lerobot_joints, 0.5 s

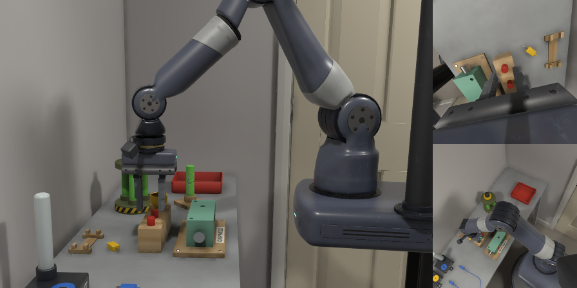R joints -19 43 90 0 48 -77, 490 144 101, 0 -1 -100, 100 9 0, 36. Torso joints 532. Base. Camera 234 1063 402, 12 -98 -17, -99 -12 1
{"j1.pos": -18.6, "j2.pos": 42.9, "j3.pos": 89.6, "j4.pos": -0.3, "j5.pos": 47.7, "j6.pos": -76.5, "grip.pos": 33, "t1.pos": 531.6, "forward.pos": 0.0, "left.pos": 0.0, "turn_left.pos": 0.0}

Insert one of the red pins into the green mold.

{"j1.pos": -18.7, "j2.pos": 46.6, "j3.pos": 89.9, "j4.pos": -0.3, "j5.pos": 43.6, "j6.pos": -76.3, "grip.pos": 33, "t1.pos": 531.7, "forward.pos": 0.0, "left.pos": 0.2, "turn_left.pos": 0.0}
